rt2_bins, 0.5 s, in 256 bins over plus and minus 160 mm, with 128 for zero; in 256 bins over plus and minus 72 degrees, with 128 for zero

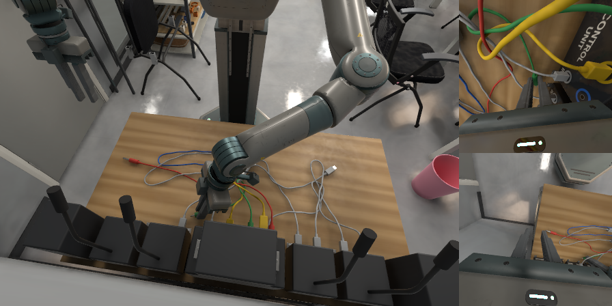R 497 -402 204, 17 0 -99, 0 100 0, 30. L 740 -31 23, 23 -31 -92, 93 34 12, 13. Base. Camera 933 81 693, -52 -7 -85, -13 99 0

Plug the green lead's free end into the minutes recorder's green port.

0 128 128 128 128 128 128 194 94 125 193 126 131 158 255 128 128 128
